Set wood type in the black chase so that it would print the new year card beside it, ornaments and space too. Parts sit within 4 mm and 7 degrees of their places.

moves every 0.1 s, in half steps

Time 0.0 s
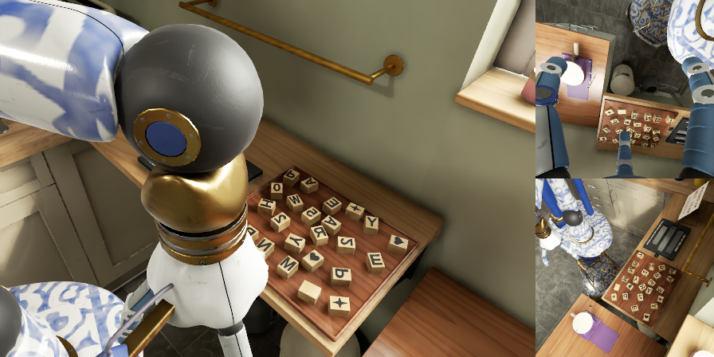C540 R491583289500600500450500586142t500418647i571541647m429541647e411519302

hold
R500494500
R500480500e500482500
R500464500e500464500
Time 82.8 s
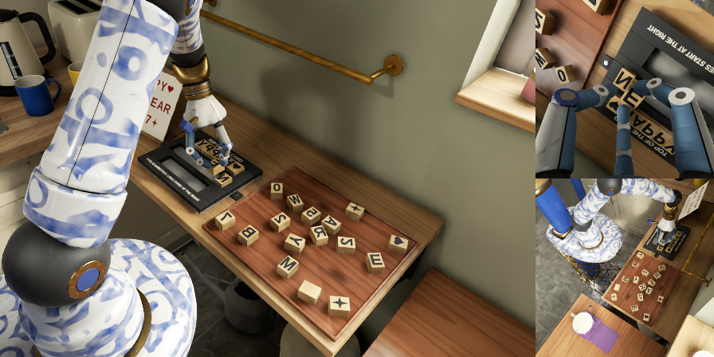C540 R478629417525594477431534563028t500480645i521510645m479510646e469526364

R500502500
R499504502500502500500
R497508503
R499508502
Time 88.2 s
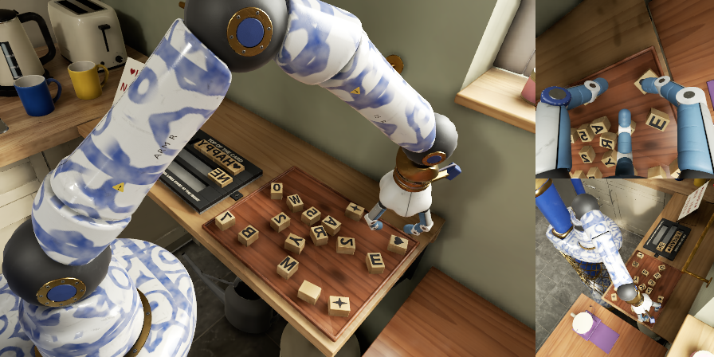C540 R570630374512595529481531407048t500468646i528516646m472516646e494527338

R544516477512546513500
R521512489508524507500
R507506495
hold
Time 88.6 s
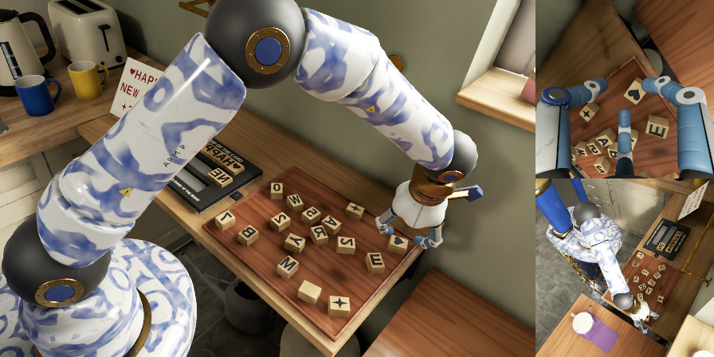C540 R574632372513594532465534413048t500468646i528516646m472516646e498531338

hold
R500500500500500500500
hold
R499506504
R498514506500498500500
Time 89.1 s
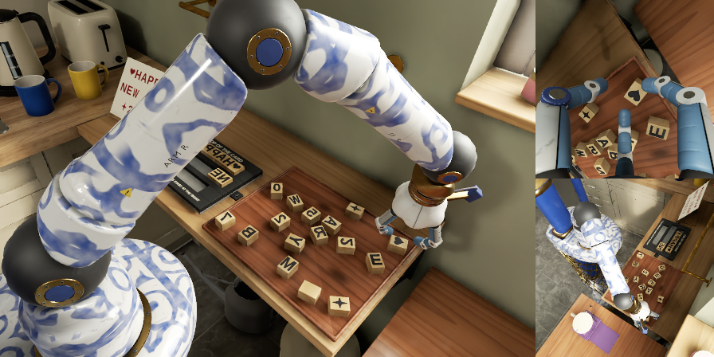C540 R574632372513594532465534413048t500468646i528516646m472516646e499531338

R498520506
R499522502
R500516500
R500508500t500502500i498499500m502499500
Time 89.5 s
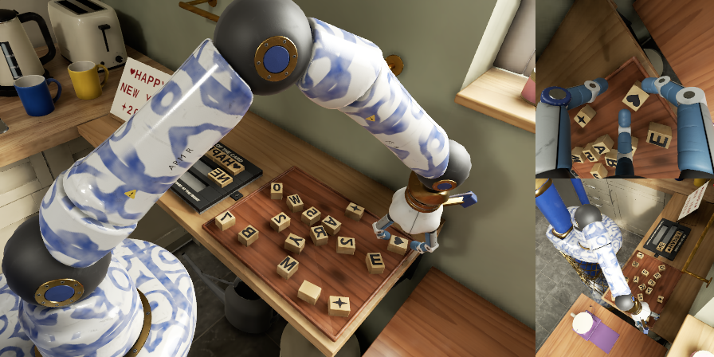C540 R574637373512594532465534413048t500468646i528516646m472516646e500533338

R500502500t500508500i493496500m507496500
R498500499t500512500i490494500m510494500
R497500497t500501500i498499500m502499500
Rt500504499i494497498m506497498
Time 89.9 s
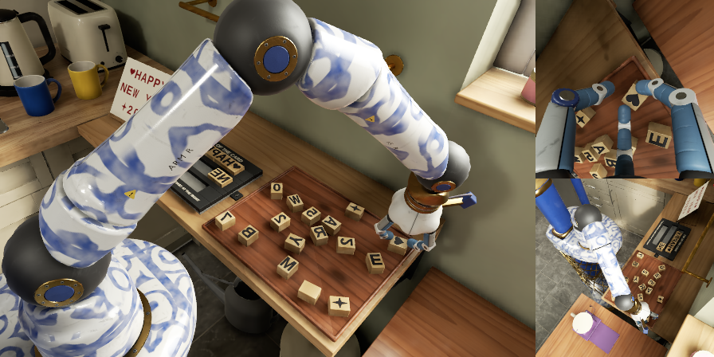C540 R574637372512594532465534413032t500477646i522512647m479512647e500532338

R500500497t500506498i492496497m508496497
R500500497t500507498
R500496497
R500492500
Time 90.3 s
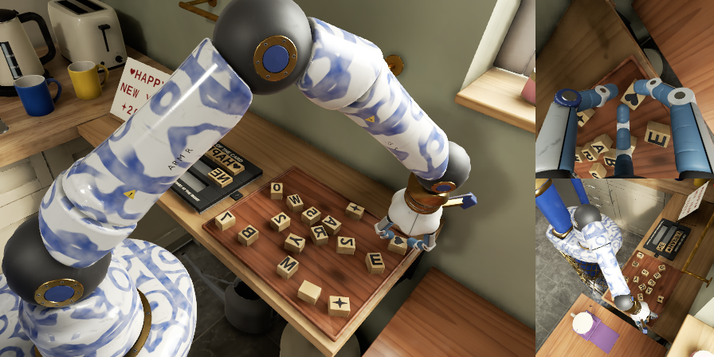C540 R574636372512594532465534413026t500482644i521509646m480509646e500532338

R500482500
R500472500
R500466500
R500468500
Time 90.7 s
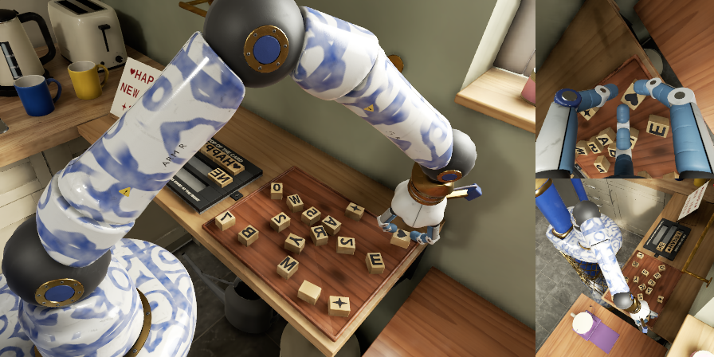C540 R574631372513594532465534413026t500482644i521509646m480509646e498530338

R500480500
hold
hold
hold
R493496505497494497500
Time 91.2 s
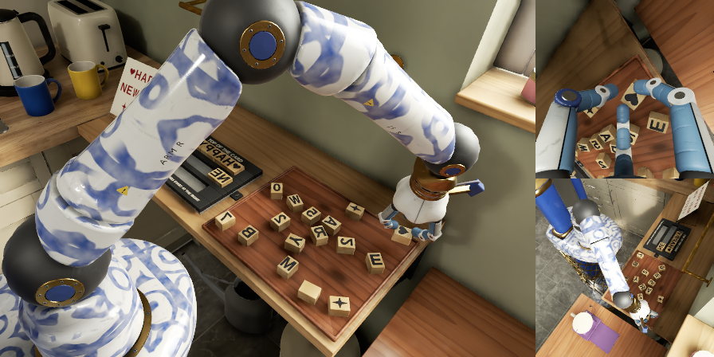C540 R574629372512594532465534413026t500482644i521509646m480509646e497529338

R481492513495484493500
R457486528491462486500e472476499
R432484544483440480500
R410486560477420475500
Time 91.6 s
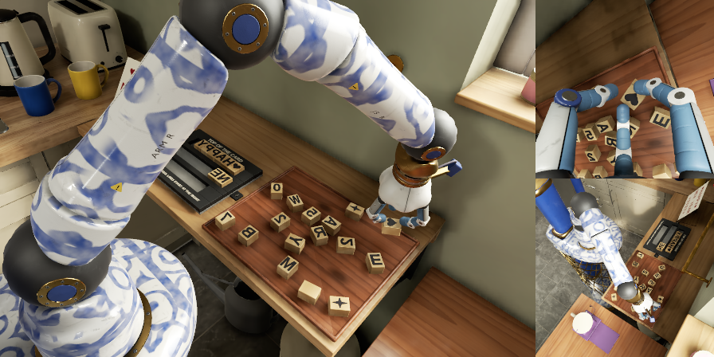C540 R566627377513595529492530405026t500482644i521509646m480509646e491525338

R398492568474410472500
R394498566473404473500
R394502564473402476500
R395504562470402479500
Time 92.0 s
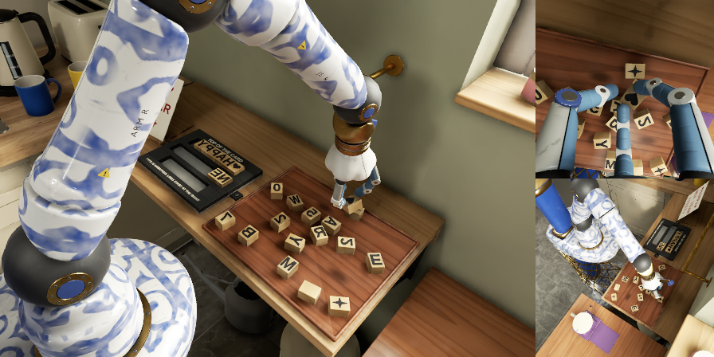C540 R544626391516597520558507419026t500482644i521509646m480509646e479519342

R398504559470402482500
R400502559469402484500
R402502557471402485500
R402502557470402489500
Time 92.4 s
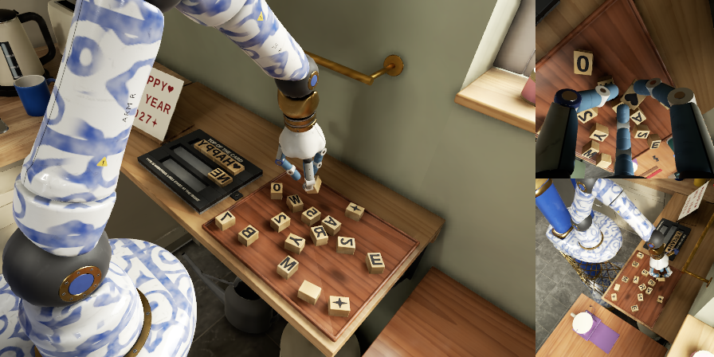C540 R524627403518598510596484477026t500482644i521509646m480509646e470517347

R403500556468402491500
R409500556468402494500
R410500557469402496500e492514530
R412498558467402498500e498518536
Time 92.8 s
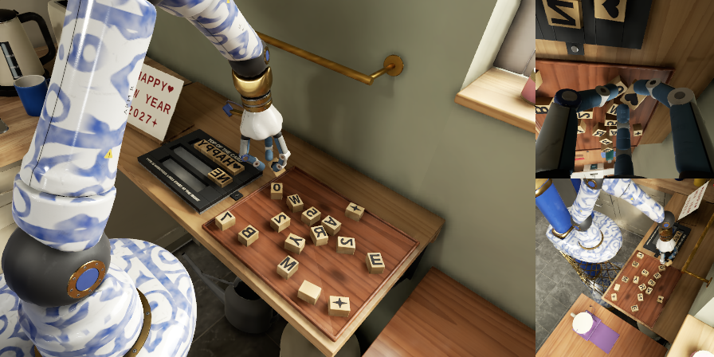C540 R504627415520598500585483550026t500482644i521509646m480509646e466518354

R415498558469402499500
R416498562468402504500
R418496563466402505500
R418496566465402507500
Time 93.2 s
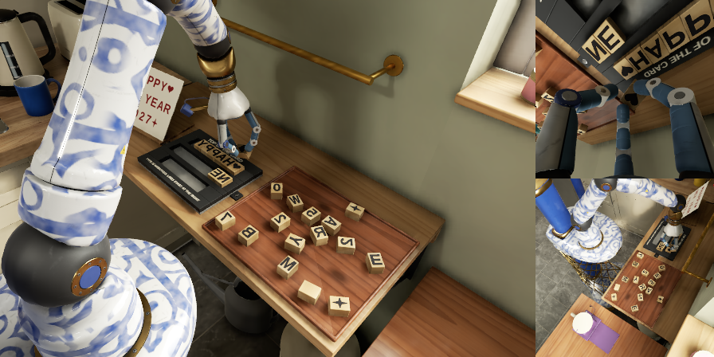C540 R487626427522597491531502595026t500482644i521509646m480509646e465524363

R418496566465402509500
R418502569465402512500
R420508570467406514500
R426514566470416513500
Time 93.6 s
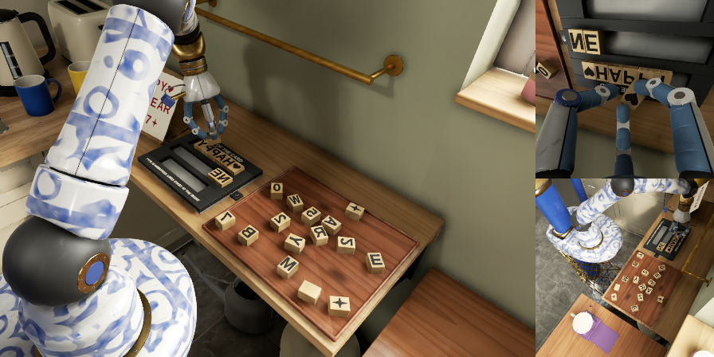C540 R470626441524595481463527589026t500482644i521509646m480509646e463537378

R439518558474428512500
R460516537482452508500
R479512518490474505500
R492506506
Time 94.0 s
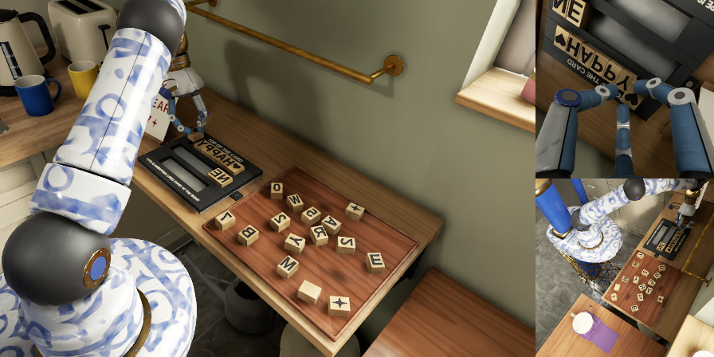C540 R460629450525594476432535564026t500482644i521509646m480509646e458548388

hold
hold
hold
hold
R503500500
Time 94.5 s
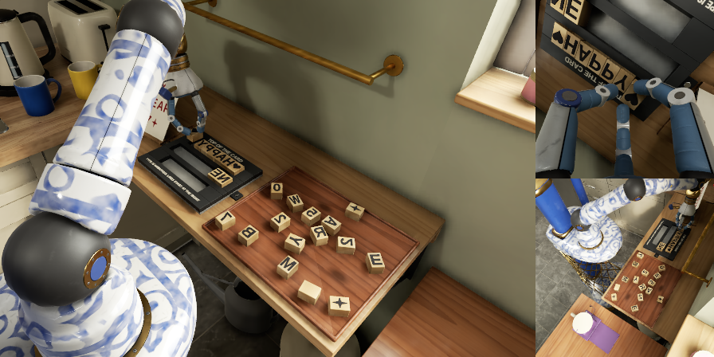C540 R460630450525594477431535564026t500482644i521509646m480509646e458549388

R503504503
R505506504
R502508504
R502508501
